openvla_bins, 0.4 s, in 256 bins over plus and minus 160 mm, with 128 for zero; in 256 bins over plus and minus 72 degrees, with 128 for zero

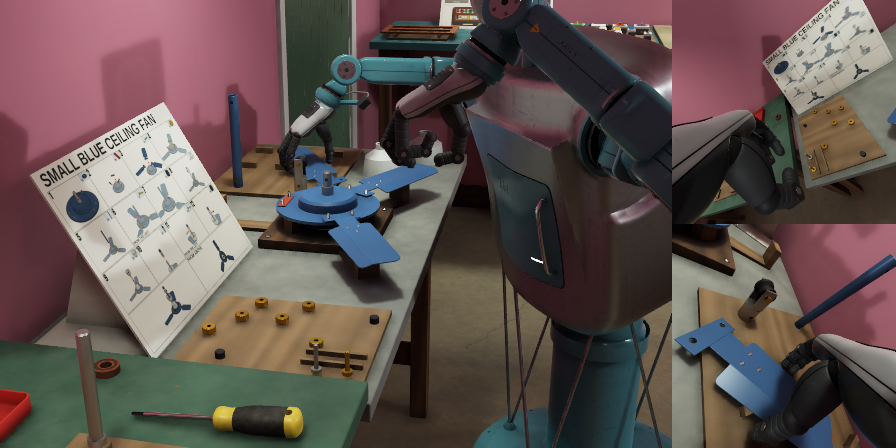R -59 -136 1993, 3 89 46, -90 23 -37, 81, tips 15 -1 124, 21 95 125, 4 94 125. L 113 -68 1130, 2 93 36, 100 -5 7, 11, tips 18 -28 106, 17 -66 108, 6 -43 74. Base. Camera 616, -2 -93 -36

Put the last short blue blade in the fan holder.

130 129 127 128 128 128 212 128 129 128 128 128 128 128 128 128 128 128 128 128 128 128 30 128 128 128 128 128 128 128 128 128 128 128 128
